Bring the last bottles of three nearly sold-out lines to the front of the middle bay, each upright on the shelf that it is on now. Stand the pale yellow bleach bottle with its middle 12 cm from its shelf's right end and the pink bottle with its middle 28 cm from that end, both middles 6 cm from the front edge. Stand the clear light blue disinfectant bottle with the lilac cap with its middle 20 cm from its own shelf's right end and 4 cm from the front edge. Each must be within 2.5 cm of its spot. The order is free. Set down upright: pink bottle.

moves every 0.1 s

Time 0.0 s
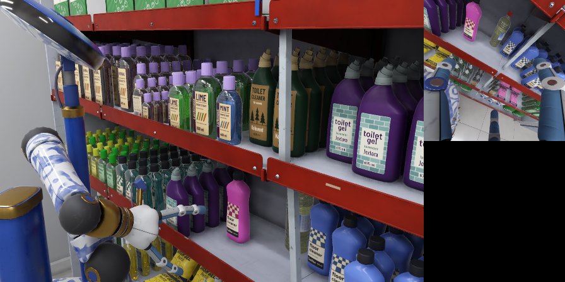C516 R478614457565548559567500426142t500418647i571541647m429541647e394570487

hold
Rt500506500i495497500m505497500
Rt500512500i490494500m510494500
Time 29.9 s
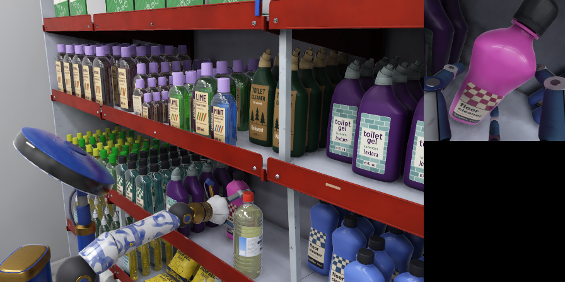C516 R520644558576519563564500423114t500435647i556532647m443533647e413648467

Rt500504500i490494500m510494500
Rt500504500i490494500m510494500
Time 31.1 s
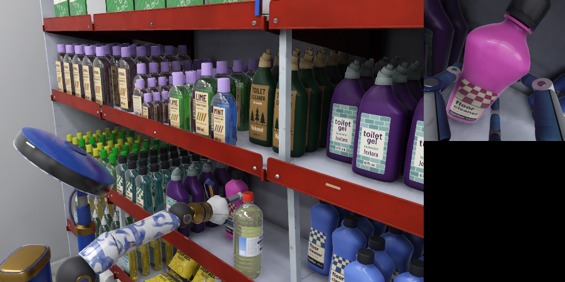C516 R520645558576519563564500423081t500434646i532520647m465523647e413648467

Rt500521500i486491495m512491496
Rt500523499i482487493m517488494
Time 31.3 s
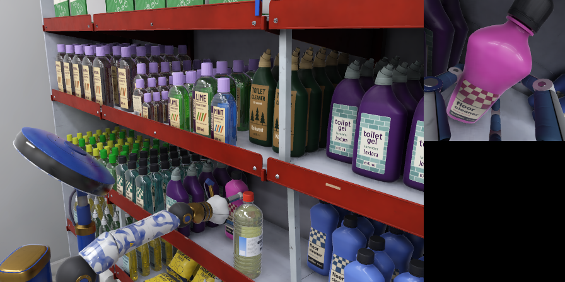C516 R520644559575519563564500423076t500437646i528521646m467523646e413648467

R499494498
R498489497
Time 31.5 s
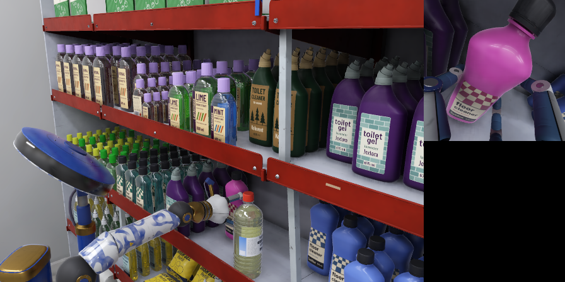C516 R520643558576519563564500423069t500438646i522522645m473522645e413648467

R497487497t500520500
R498488498
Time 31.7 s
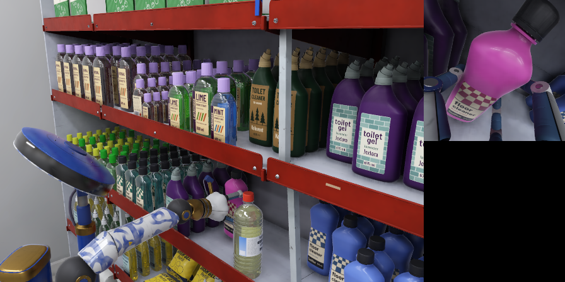C516 R520641558576519563564500423068t500438646i520522644m474521644e413648467

R499491499
hold
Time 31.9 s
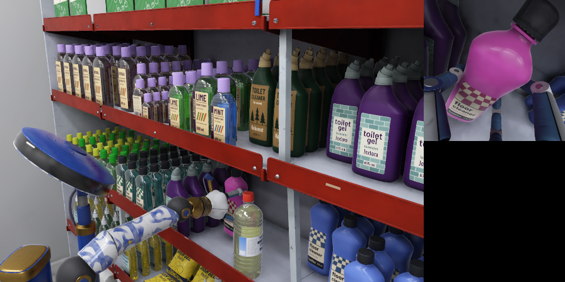C516 R520640558576519563564500423068t500438646i520522644m474521644e413648467

hold
hold
R493498492
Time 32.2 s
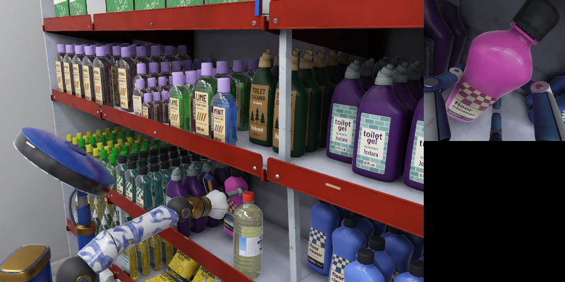C516 R520640558576519563564500423068t500438646i520522644m474521644e413648467

R485498483500500501500
R478498477498500501500
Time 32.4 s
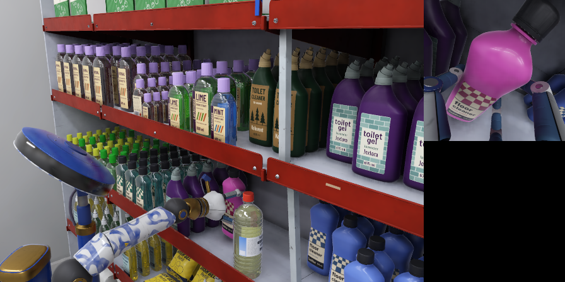C516 R517640554576519563564500423068t500438646i520522644m474521644e410649464

R476498474498500500500
R475498472498500500500
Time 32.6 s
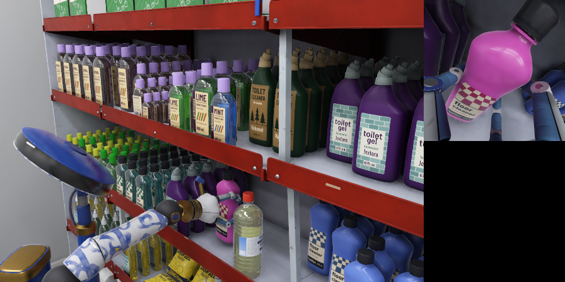C516 R511640548576520562564498423067t500438646i520522644m474521644e405651460

R475499472498500501500
R477500474498500501500i494485497m507490498
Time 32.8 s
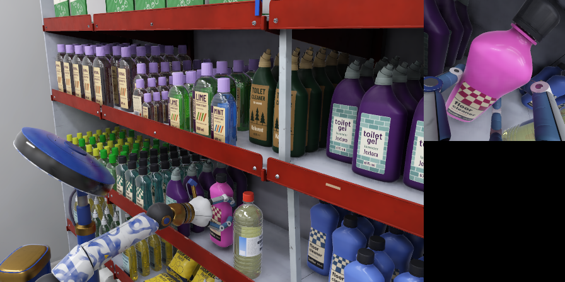C516 R506640542576521562564497423067t500438646i520522644m474521644e400654456

R480501477498500501500
R487505485
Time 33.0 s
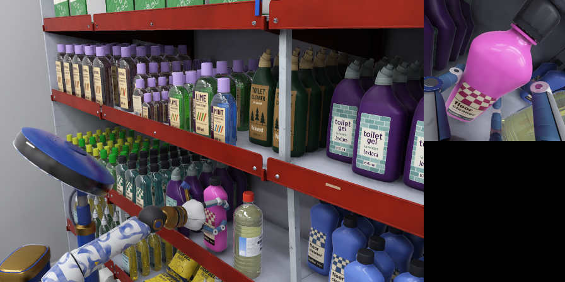C516 R501640537575523562564496423067t500438646i520522645m474521645e396657452

R493508492
R498509497
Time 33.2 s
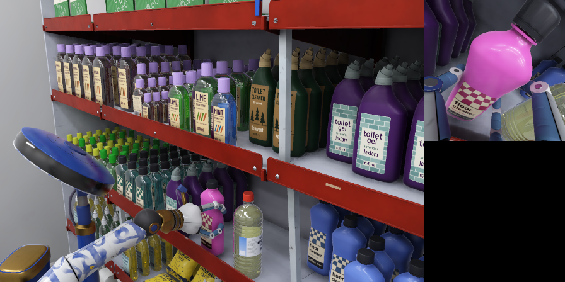C516 R500642535575523562564495423067t500438646i520522645m474521645e394658451

R499509499499500500500t500515500i494492497m506493498
R499506500t500505500i498496499m502497499
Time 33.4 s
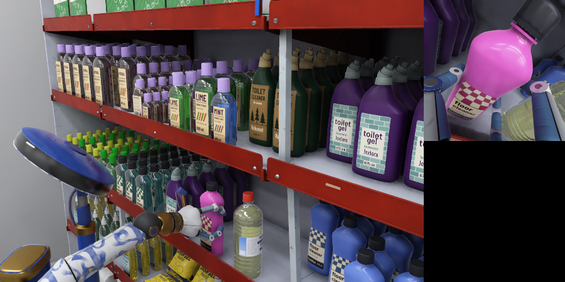C516 R499644535575523562564495423067t500438646i520521645m475521645e393659450

Rt500499500i500501500m498500500
Rt500499500i501501500m496500500
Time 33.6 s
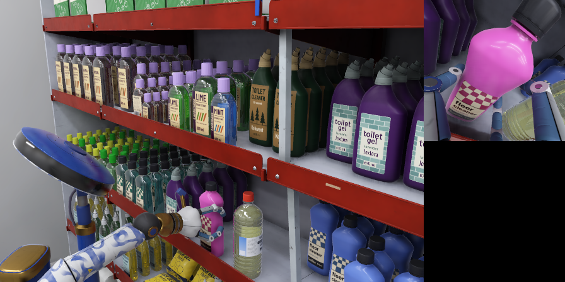C516 R499644535576523561564495423068t500437646i521522645m476522645e393659450

Rt500499500i502501500
Rt500499500i502501500m495500501
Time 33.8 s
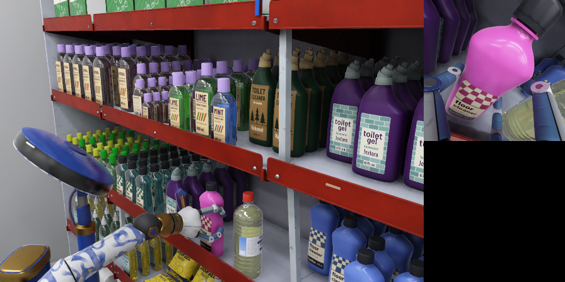C516 R499645535575523561564495423072t500435646i521523645m474523645e393659450

R501501500500500500500t500496500i508502500m491502501
Rt500492500i519505501m478508501
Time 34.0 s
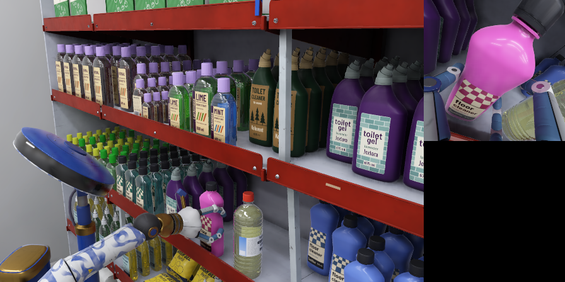C516 R500645535575523561564495423076t500434646i523524645m471523645e393659450

Rt500488500i529509501m469512500
R500500500t500486500i530511501m474511500
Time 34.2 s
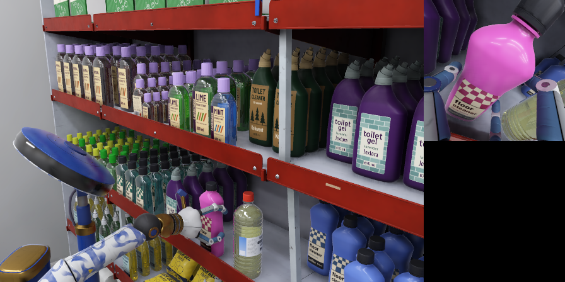C516 R500645535575523561564495423099t500427646i538527646m455529647e393659450

Rt500493501i523508500m484507500
Rt500497501
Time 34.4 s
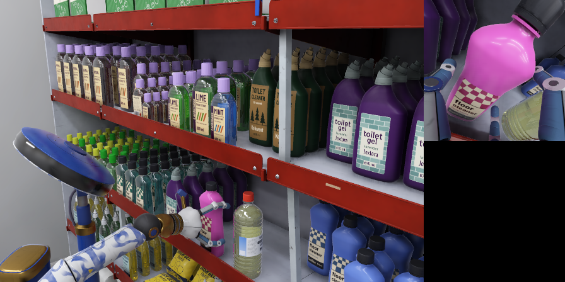C516 R500645535575523561564495423127t500419646i555534647m441535646e393659450

Rt500502501
Rt500503500
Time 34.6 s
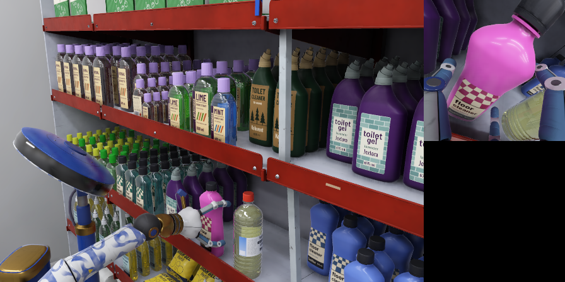C516 R500645535575523561564495423130t500421647i560535646m439536646e393659450

Rt500505500i501500500m500499500
Rt500505500i501500500
Rt500505500
Rt500505500
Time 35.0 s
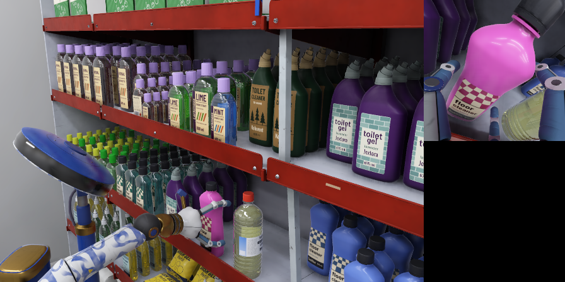C516 R500645535575523561564495423127t500426647i561535646m439535646e393659450

hold
R499499499t500498500i504502500m497502500
R494494496t500492500i508505500m492505500e498503496
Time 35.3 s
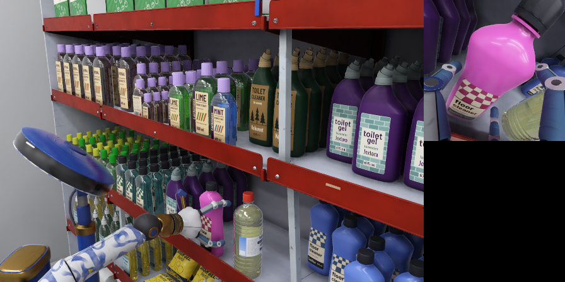C516 R499645535575523561564495423126t500428647i561536647m439535646e393659450

R487489492t500490500i510505500m490506500e497505490
R481485488m493504500e495507487
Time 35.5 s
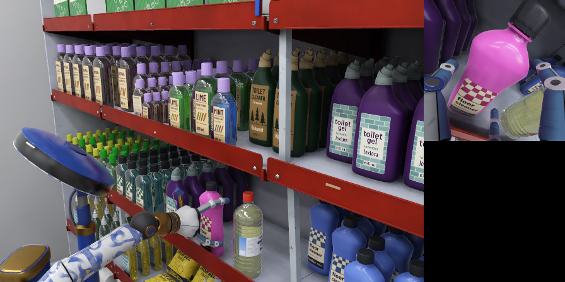C516 R497643533576523561564495423142t500421647i568539646m432540646e392660448

R476482484e491510487
R472485479t500499500e486514487
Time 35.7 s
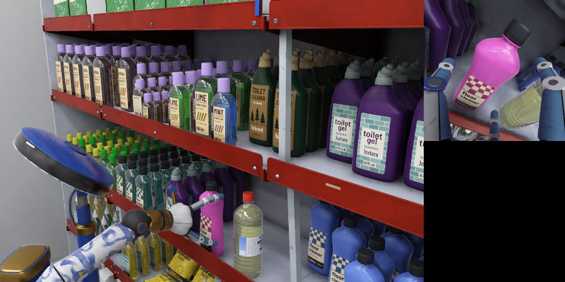C516 R492639530576523561564495423142t500418647i571541646m429541646e391662445

R468489475e483518486
R468492474
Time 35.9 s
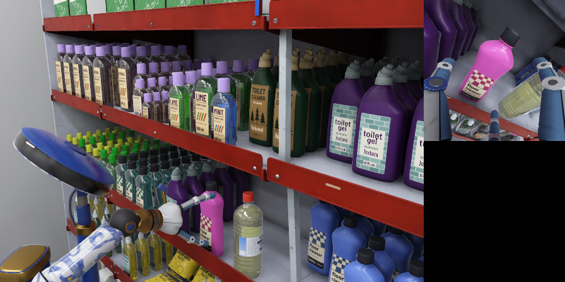C516 R485636524576523561564495423142t500418647i572541646m429541646e387666442

R471494476
R479496482
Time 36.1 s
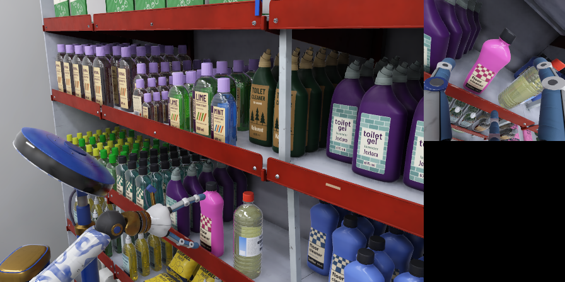C516 R478635519576523561564495423142t500418647i572541646m429541646e383671439

R486497489
R494498495
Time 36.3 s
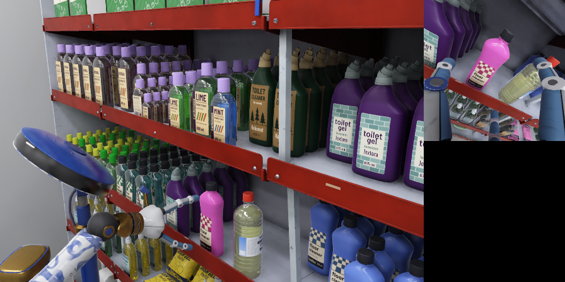C516 R475635516576523561564495423142t500418647i572541646m429541646e381673438

hold
R501500500
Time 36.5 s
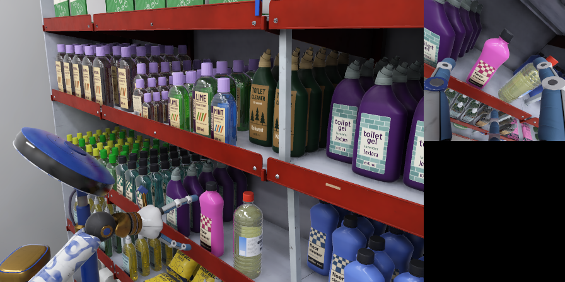C516 R474635516576523561564495423142t500418647i572541646m429541646e381673438

R500500500
hold
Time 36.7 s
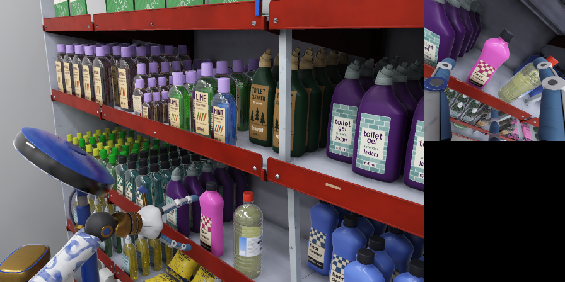C516 R474635516576523561564495423142t500418647i572541646m429541646e381673438

hold
hold
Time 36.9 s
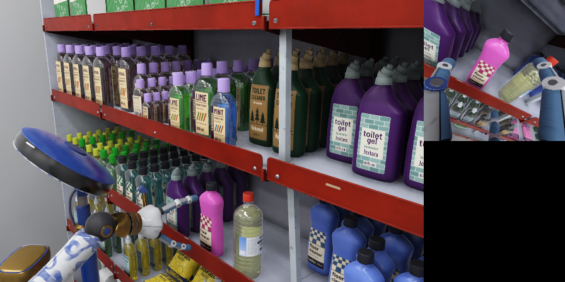C516 R474635516576523561564495423142t500418647i572541646m429541646e381673438

hold
hold
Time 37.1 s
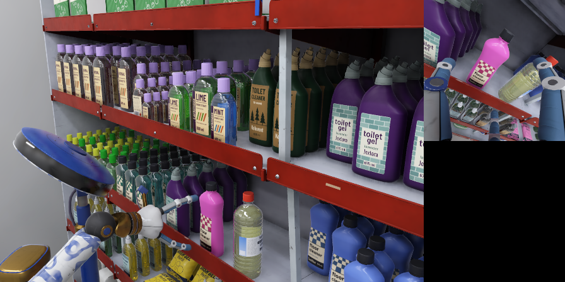C516 R474635516576523561564495423142t500418647i572541646m429541646e381673438

done
